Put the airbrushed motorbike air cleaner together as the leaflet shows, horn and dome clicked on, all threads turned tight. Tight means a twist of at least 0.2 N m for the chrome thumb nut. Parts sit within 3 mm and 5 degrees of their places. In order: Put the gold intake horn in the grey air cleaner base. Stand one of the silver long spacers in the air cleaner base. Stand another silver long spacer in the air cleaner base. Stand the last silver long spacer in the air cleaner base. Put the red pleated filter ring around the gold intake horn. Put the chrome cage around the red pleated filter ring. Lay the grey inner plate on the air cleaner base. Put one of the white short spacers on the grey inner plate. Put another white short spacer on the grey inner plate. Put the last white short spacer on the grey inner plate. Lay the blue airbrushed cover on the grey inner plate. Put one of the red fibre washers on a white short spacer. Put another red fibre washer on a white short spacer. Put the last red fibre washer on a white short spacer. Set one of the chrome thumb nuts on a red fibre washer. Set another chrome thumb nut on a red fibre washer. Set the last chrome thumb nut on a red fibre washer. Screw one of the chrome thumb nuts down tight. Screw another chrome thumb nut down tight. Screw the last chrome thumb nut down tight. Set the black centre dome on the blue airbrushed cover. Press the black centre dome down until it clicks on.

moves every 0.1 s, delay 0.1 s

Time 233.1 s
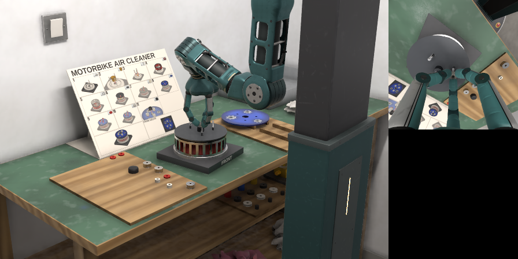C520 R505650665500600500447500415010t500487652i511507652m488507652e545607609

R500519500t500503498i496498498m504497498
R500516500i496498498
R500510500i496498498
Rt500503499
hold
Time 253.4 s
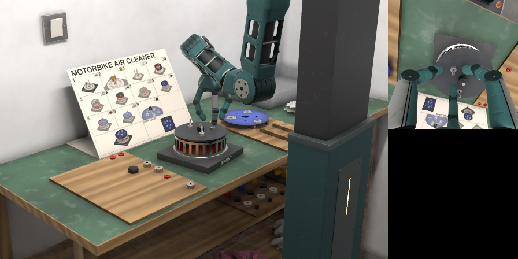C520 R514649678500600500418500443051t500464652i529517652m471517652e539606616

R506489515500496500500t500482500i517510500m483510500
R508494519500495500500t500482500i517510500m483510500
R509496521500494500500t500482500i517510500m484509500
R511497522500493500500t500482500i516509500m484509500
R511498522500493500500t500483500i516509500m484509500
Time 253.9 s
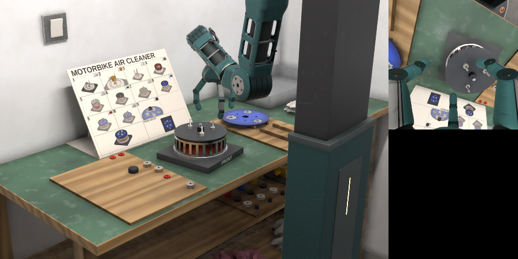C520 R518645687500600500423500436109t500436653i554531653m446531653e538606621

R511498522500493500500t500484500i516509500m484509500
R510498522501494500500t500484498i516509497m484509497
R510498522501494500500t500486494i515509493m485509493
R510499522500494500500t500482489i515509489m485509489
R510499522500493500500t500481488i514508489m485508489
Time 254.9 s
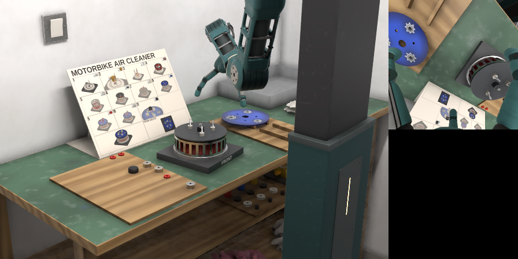C520 R529644710499600500440500420148t500395639i590552640m410552640e537603634

R510501522500494500500
R510501522501493500500
R510501522501493500500
R510502522501494500500
R510502523501494500500
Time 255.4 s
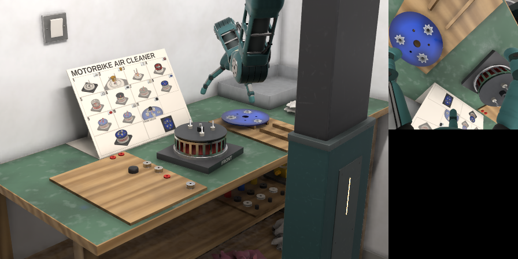C520 R534644721499600500450500413148t500396639i590552640m410552640e538600641

R510503522500493500500
R510503522500493499500
R510503522501494500500
R510503522501494500500
R510504522500494500500
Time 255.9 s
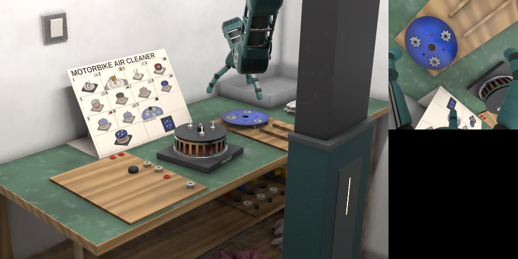C520 R539646732499600500460500408148t500396639i590552640m410552640e540596650

R509504522500493500500
R510504522501493500500
R510504522501493500500
R510504521501494500500
R509504519500495500500
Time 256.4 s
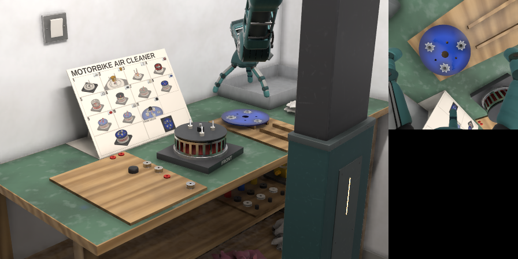C520 R544648744500600500472500404148t500396639i590552640m410552640e543589660

R507503516500495500500
R505502512501496500500
R503502508
R502501504
R501500501500500500500
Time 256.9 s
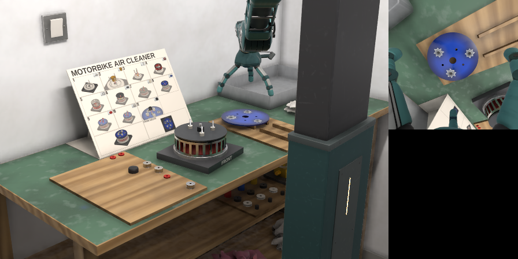C520 R547650751500600500478500402148t500396639i590552640m410552640e544583667

hold
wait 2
R499504500e500505500
R499512500e500512500
R500521500e500519500
R500526500e500522501
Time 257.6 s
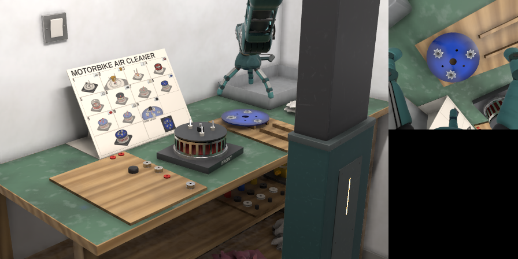C520 R547653750500600500478500402148t500396639i590552640m410552640e545585668

R500527500e500522501
R500524500e500522500
R500522500e500522500
R500521500e500522500
R500520500e500522500
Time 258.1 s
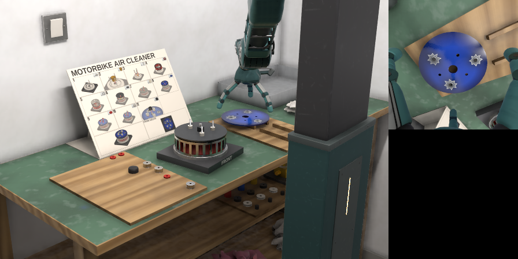C520 R547666751500600500478500402148t500396639i590552640m410552640e545596668

R500517500e500523499
R500510500e500518499
hold
hold
hold
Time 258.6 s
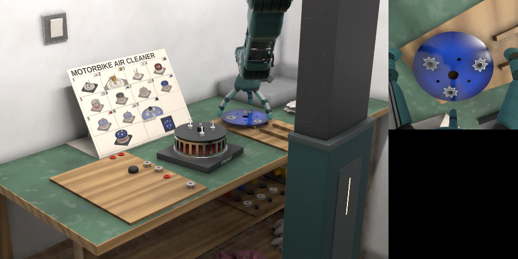C520 R547672751500600500478500402148t500396639i590552640m410552640e545605668

hold
hold
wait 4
R499504500
R498509500
R498515500
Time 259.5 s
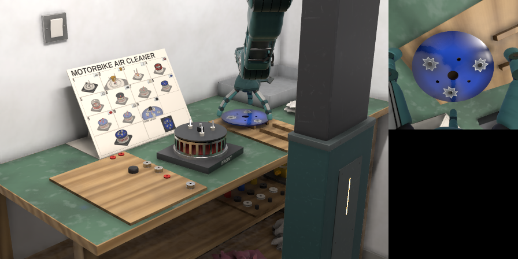C520 R547673751500600500478500402148t500396639i590552640m410552640e544605668

R499517500
R499514500
R499508500
R500504500
hold
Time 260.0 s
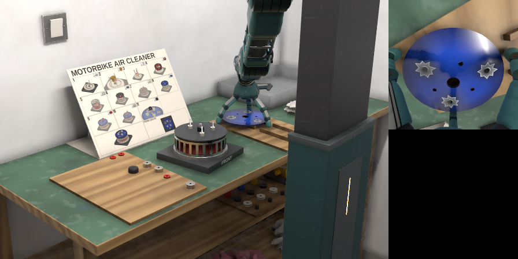C520 R546679751500600500478500402148t500396639i590552640m410552640e544603670

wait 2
Rt500506504i495497503m504497503
hold
Rt500505504i496497504
Rt500503503i497498503m504498503
Ri497498503m505497504
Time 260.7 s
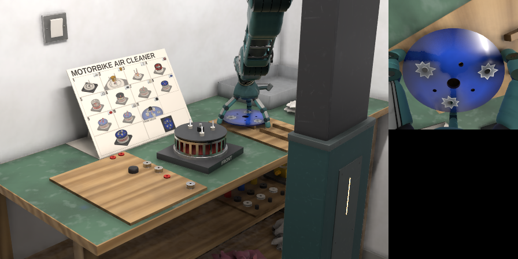C520 R547679751500600500478500402148t500401643i586550642m413550642e544603670

Rt500504503i495497504
Rt500505503i495497504m501500500
Rt500505503i499499500
Rt500505503
Rt500501500i497498502
Rt500505502i490494506m507496505
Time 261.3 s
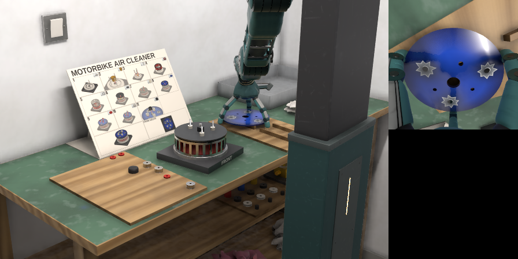C520 R547679751500600501478501402148t500404646i585549644m415549644e544603670

Rt500509503i483490508m514492507
Rt500513505i479488509m518490508
Ri481489508
R500501499t500512505
R500499499m515491507
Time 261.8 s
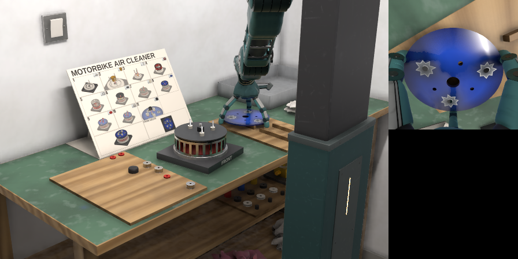C520 R547679751500600500478500402148t500406646i582547646m418547645e544603670

R499493498
R497484495500499500500
R492475487
R487469478500498500500
R483468469500497500500
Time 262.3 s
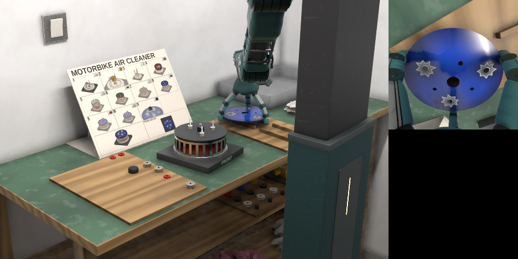C520 R545673748500600500479500402148t500407646i582547646m418547645e544607665

R480469463500497500500
R477471459499497500500
R476472458499497500500
R476473457499496500500
R476475457499496500500
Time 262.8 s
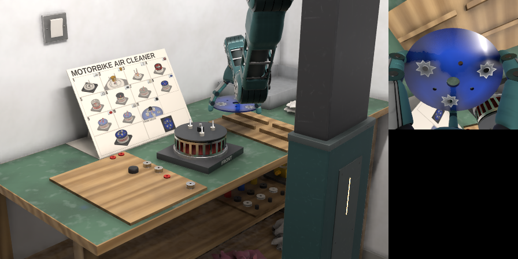C520 R535658730500600501484501401148t500407646i582547646m418547645e540619649

R476476456499497500500
R475479456499497500500
R475484455499496500500
R474489454499496500500
R473495453499497501500
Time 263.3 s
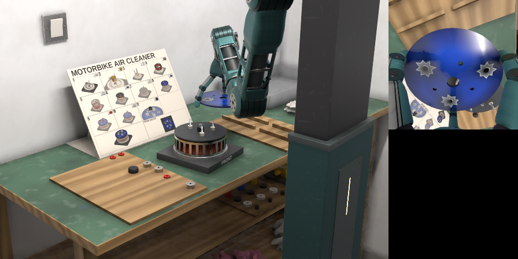C520 R523647707500600501490501400148t500407646i582547646m418547645e537624635

R473501453499497500500t500512505i483489508m514491507
R474506454499497500500
R476509457499497500500
R480511464499497500500i484489508m514490507
R485512473i484489508m514490507
